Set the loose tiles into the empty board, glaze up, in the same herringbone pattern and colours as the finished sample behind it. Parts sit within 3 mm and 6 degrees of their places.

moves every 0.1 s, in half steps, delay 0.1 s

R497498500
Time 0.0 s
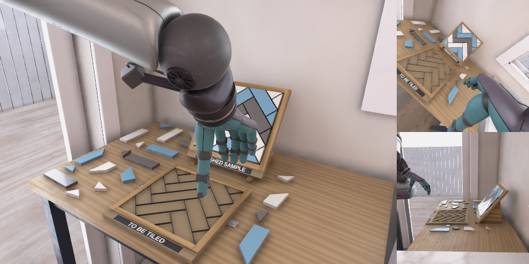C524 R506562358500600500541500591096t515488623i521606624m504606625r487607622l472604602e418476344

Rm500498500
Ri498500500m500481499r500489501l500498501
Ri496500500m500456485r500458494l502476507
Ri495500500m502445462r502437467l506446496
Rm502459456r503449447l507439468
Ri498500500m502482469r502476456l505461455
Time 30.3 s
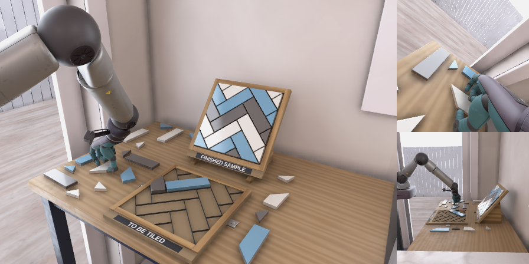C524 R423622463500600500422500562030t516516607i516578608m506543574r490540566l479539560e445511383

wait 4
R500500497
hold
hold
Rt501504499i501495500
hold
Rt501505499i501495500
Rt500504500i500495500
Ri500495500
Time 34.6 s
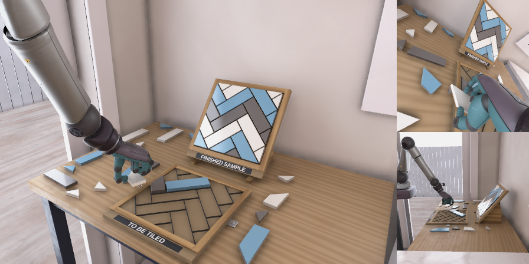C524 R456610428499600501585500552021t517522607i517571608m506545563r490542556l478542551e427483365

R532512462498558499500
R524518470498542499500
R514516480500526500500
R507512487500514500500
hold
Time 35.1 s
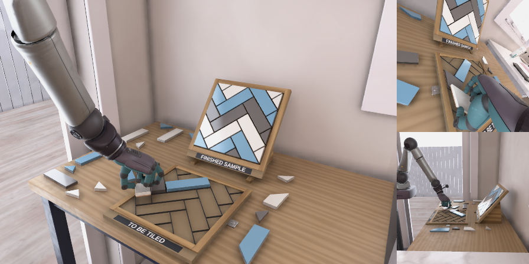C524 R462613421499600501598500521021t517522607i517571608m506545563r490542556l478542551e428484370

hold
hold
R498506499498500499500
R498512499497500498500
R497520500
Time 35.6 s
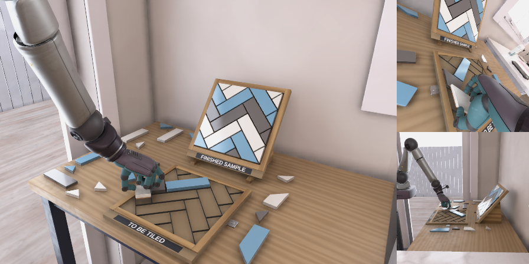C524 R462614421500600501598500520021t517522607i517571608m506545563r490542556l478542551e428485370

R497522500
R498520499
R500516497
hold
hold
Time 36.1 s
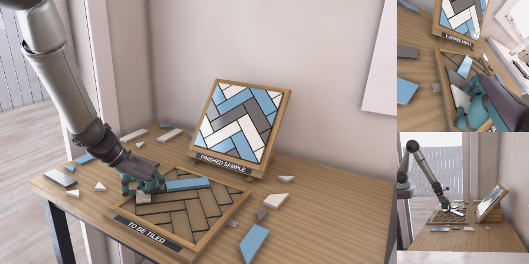C524 R462619421500600500598500520021t517522607i517571608m506545563r490542556l478542551e432489372

hold
R498500499
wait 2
Rt500503499i501496499
Rt499500500i500499500
Rt500498500i500502500
Rt498496500i499504500
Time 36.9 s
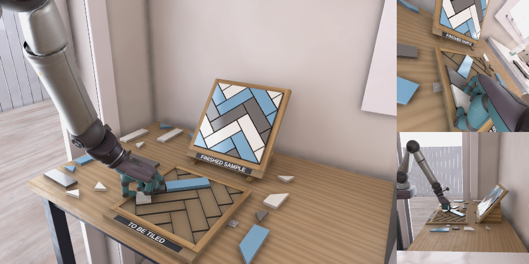C524 R462619421500600500598500520021t517522607i517571608m506545563r490542556l478542551e432489373

Rt498493501i499507500m500499503r500499502l500499501
Rt499496500m500499506r501497503l501498505
Rm500500507r500499506l500499503
Rt501500500m500500506r500499504l501498506
Rm500500505r500500503
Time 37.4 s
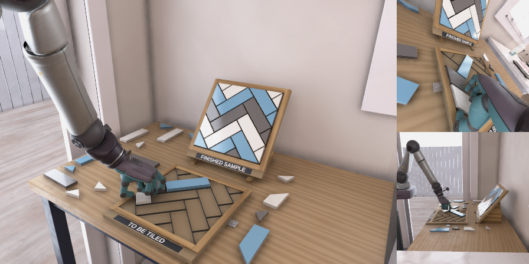C524 R462619421500600500598500520030t515516607i516578608m506544569r490540561l478540554e432489373

Rm500500504r500500502
R498492499r500500502l500500502
R498482499r500500502
R489470502500496500500r500500502
R471460509500488500500r500500502
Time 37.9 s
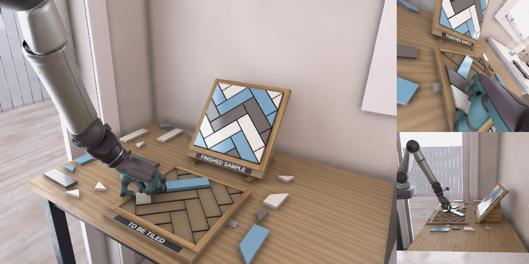C524 R462618421500600500598500520030t516516607i516578608m506544574r490540564l478539559e431488372

R444458519500476500500e462466488
R415464533500464500500e463470493
R389478541500454500500e472478502
R375490548500448500500e479488512
R375502548502446501500e492500519
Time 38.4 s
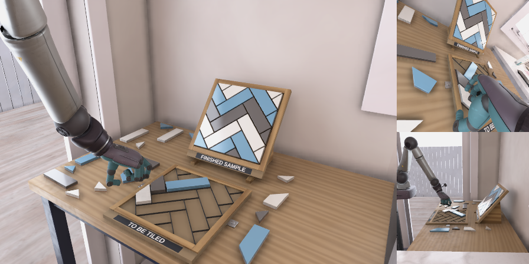C524 R450611426501600500593500537030t516516607i516578608m506544574r490540566l478539559e424482371

R386512542502452501500e504510525
R408520532500462503500e516520526
R438524522502474501500e524526525
R465522512500484500500e523524519
R482514504
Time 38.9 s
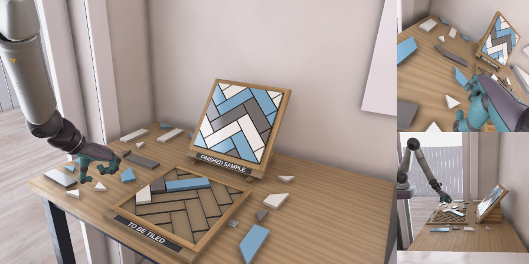C524 R429613434500600500578500563030t516516607i516578608m506544574r490540566l478539559e425484376

hold
hold
hold
hold
R500508497t500504499i500495499
R500518497
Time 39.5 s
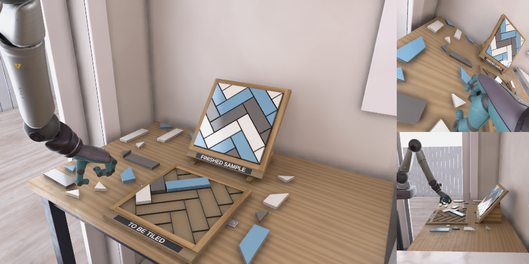C524 R427615435500600500575500566030t516516607i516578608m506544574r490540566l478539559e427486377

R500526497t501505500i501495500
R500528497t500502500i500499500
R500524497t500504499i500497499m500500498r500501498l501500499
R500518497t500498500i500499500m500500501r500501500l501500500
R500510497t500500499i500497499m500500499r500500499
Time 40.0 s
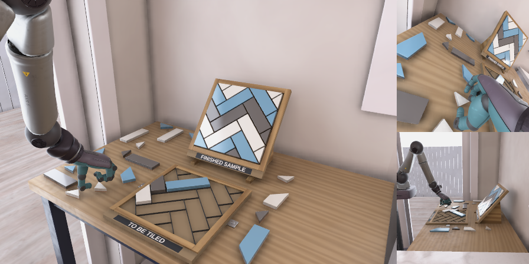C524 R427620435500600500575500566022t516521606i517573607m506544573r490540565l478539559e431491380

Rt500498500i500500501m500500501r500500501l500500501
Rt500502500i500497500m500500499r500500499l500500499
Ri500501501m500500501r500500501l500500501
hold
Rl500500501
Rt501504500i501495500
Rt501504500
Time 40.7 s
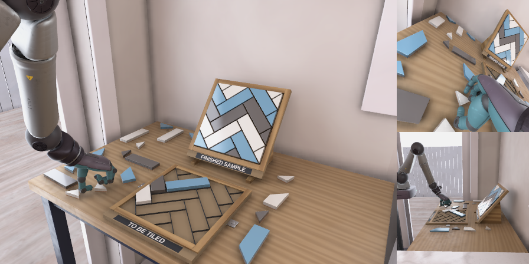C524 R427621435500600500575500566020t516522606i517572608m506544574r490540566l479539560e432492380

Rt501504500i500495500
Ri500495500
Rt500502500i500495500
Rt500497500i501495500
Rt500499500i500499500
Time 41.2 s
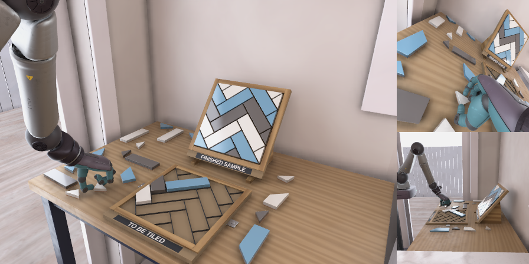C524 R427621435500600500575500566011t517527606i518564608m506544574r490540566l479539560e432492380

Rt500502499i500498498m500500499r500500499l500500499
R500498500t500504499i500497498m500500497r500500497l500500497
R500492500t500504499l501500497
R500486500m500500497r500500497
R498476499t500502499m500500497r500500497l501501498
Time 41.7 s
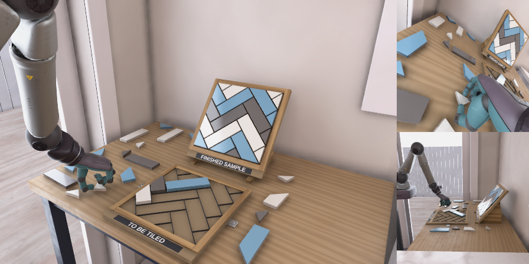C524 R427621435500600500575500566011t518527607i518563608m506544572r490540564l479539557e431492380

R503470500m500500497l500500498
R512462501500498500500m500500497r500501498l500500498
R525460506500496500500
R543462511500494500500
R559468518500492500500t499502498m500500499r499501498l500501499
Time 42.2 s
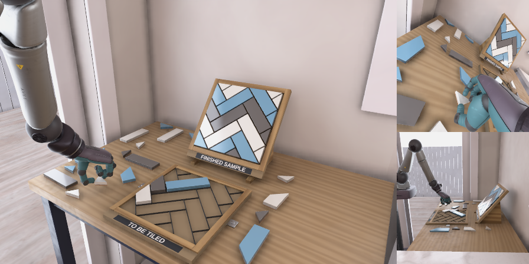C524 R429615435500600500575500566011t518528607i518563608m506544567r490541560l479539555e426486377

R574476521500490500500e496488475
R584482523500488500500
R596486527502488501500
R606490531502486501500
R616494534501486498500
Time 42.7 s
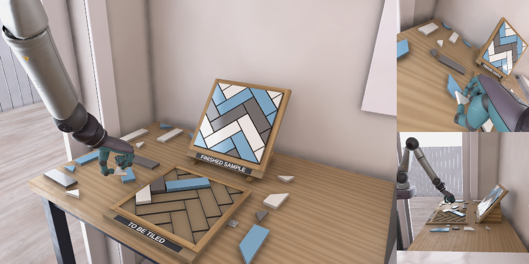C524 R445611441500600500569500572011t518528607i518564608m506544567r490542559l478540554e425483373

R625496538501484498500
R634500539501482498500
R636500541500482500500
R628504538500482500500
R607506532501484498500
